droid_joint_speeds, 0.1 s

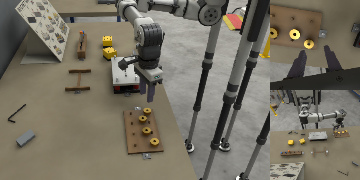R joints 5 99 -89 107 -81 89 -100, 560 362 81, 0 -1 -100, 36 -93 1, 41. Torso joints 620. Base. Camera 688 1062 608, -10 -81 -58, -99 11 2

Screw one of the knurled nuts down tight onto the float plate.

[-0.11, -0.09, -0.11, -0.08, -0.09, -0.06, -0.05, 0.63, 0.000, 0.000, 0.000, 0.00]
